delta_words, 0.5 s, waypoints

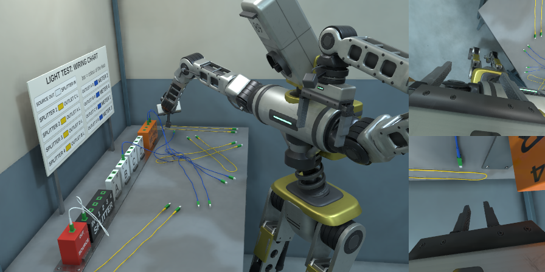R -198 615 1767, -14 51 85, -98 8 -21, 30. L 258 339 809, -10 100 0, -50 -5 86, 110. Base. Camera 726, -1 39 92, 100 3 0

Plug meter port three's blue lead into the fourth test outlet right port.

R right 25 down 39 near 14 tipnear 5 cw 13 tipleft 4 L left 1 tipright 1 B500500500
